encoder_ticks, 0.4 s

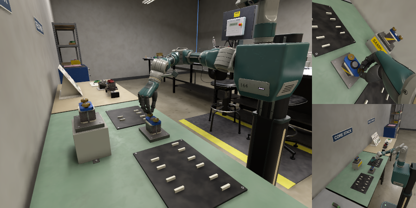R joints 114 85 -120 127 75 -51 23, 447 -258 102, -2 -1 -100, 92 40 -2, 6, tips 15 36 124, 24 58 125, 6 57 125, -10 40 66, -22 39 60. Torso joints 686. Base. Camera 781 460 390, -43 -85 -31, -89 46 -3
3350,3016,688,3492,2898,1467,2315,6,15,36,124,24,58,125,6,57,125,-10,40,66,-22,39,60,686,0,0,2048

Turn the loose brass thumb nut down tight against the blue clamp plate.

3303,2968,729,3325,3339,1439,1595,6,15,36,124,24,58,126,6,58,125,-10,40,65,-21,39,60,686,0,0,2048
